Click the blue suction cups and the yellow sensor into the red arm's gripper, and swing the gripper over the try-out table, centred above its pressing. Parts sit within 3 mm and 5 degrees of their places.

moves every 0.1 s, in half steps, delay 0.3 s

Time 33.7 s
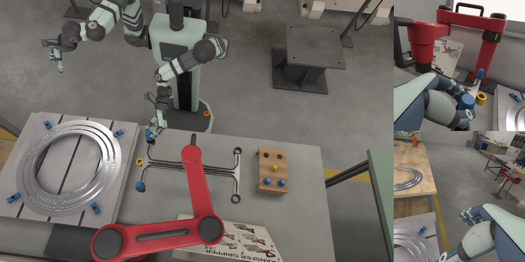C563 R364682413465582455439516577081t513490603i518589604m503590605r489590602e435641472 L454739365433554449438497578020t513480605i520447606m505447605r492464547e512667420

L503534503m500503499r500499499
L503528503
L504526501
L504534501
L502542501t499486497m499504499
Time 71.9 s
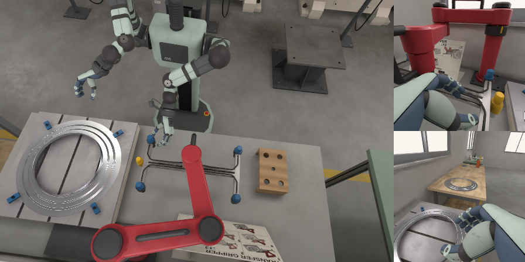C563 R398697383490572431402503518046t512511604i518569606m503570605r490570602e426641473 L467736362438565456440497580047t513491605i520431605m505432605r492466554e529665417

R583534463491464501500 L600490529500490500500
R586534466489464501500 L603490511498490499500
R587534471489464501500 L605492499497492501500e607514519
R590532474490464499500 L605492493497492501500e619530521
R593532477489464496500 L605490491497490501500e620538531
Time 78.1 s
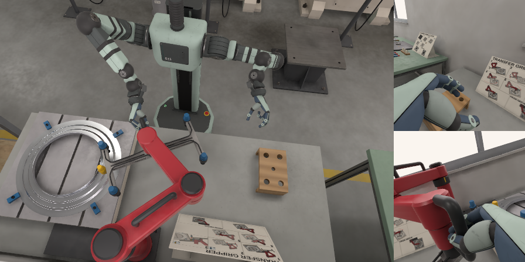C563 R443726367568541439433500425000t513534603i518544606m503543604r490548603e391662453 L570721374454557432418500557048t513491605i520430605m505431605r492466555e605721465

R393496506t501505499
R392496504498506499500
R391496499498508499500
R392496496499508502500
R392496491499506502500
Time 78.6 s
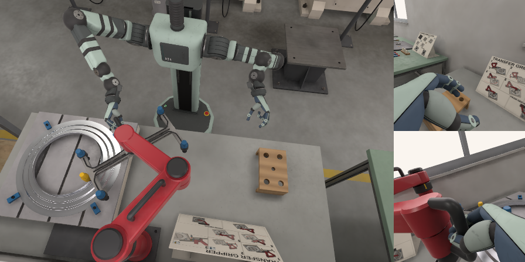C563 R419726366566540437431501428000t513534603i518544606m503543604r490547603e374670466 L570721374454557432418500557048t513491605i520430605m505431605r492466555e605721465

R392496489500506500500e471532526
R393496485500508500500
R393498485
R392496485497506501500
R392496485497508501500
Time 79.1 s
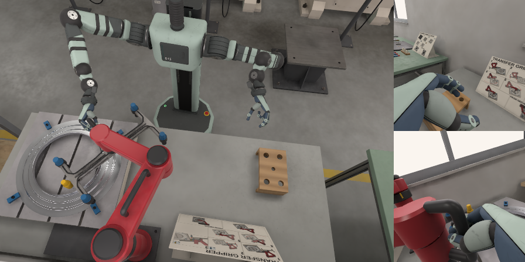C563 R390726362562541433427501432000t513533603i518542605m503543604r490545602e366677474 L570721374454557432418500557048t513491605i520430605m505431605r492466555e605721465

R394498484500510500500t501507498
R396498484500508500500
R402498486500508500500
R407498488500508500500
R417498491499506502500
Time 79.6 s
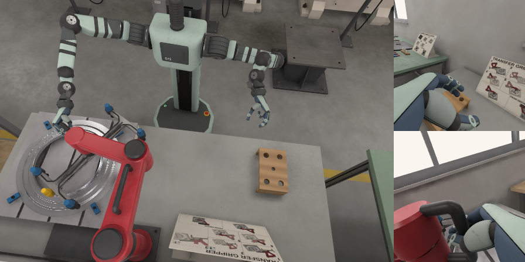C563 R367726356559540430423501436000t513533603i518542605m503543604r490545602e364682472 L570721374454557432418500557048t513491605i520430605m505431605r492466555e605721465

R423498493499506502500
R430498497500506500500
R437498501500506500500
R442498505
R450498505500506500500
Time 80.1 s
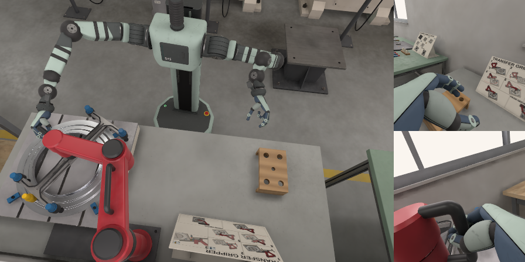C563 R347726352556541428421501439000t513533604i518542605m503543604r490545602e364687466 L570721374454557432418500557048t513491605i520430605m505431605r492466555e605721465

R456498507
R464498508
R473498506
R484498503t502508497i499495498
R492498504m500499500
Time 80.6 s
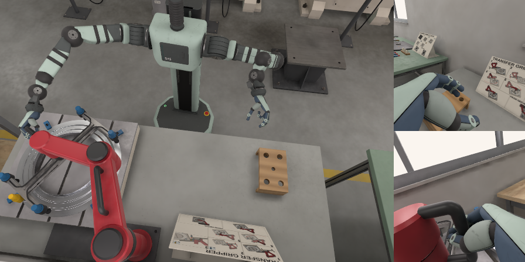C563 R336726352553541426419501442000t513533604i518541605m503543604r490545602e364691464 L569721374454557432418500557048t513491605i520430605m505431605r492466555e605721465

hold
Rt501507498i500494498
R493498508498502499500
hold
hold
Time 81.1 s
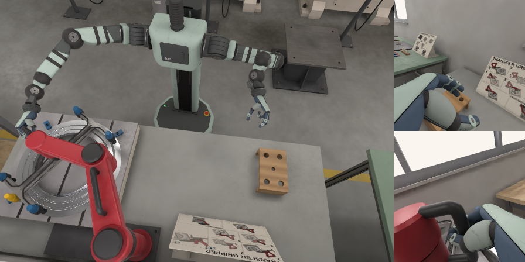C563 R335726352554541426419501442000t513533603i517542605m503542604r490544602e364692463 L570721374454557432418500557048t513491605i520430605m505431605r492466555e605721465

Rt500505498i499496498r500499500
R493498510t500501500i500499500r499500500
R490498512t500499500i500501500m500501500r500501500
R490498512i500501500
R487498515i500501500m500502500r500501499
R486498519t500500499i500502500m500502500r500501499
R483498522t500498499i500505500m500505500r501503499
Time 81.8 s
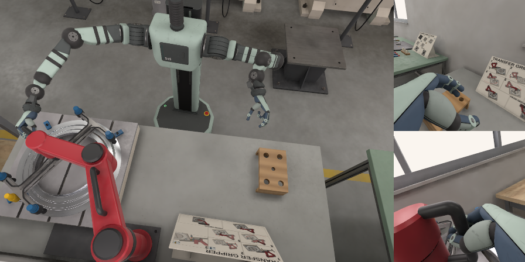C563 R335726352553540425418501442000t514530604i518543606m503542604r490545603e364692463 L570721374454557432418500557048t513491605i520430605m505431605r492466555e605721465

R481500528t499493499i500512499m500511500r500507499
R475500534t498490499i500515499m500513499r501508498
R471498539t498487499i500514500m500516499r500513499
R469496545t499486500i500512500m500514500r500512500
R467494551t500488500i500511500m500511501r499512501
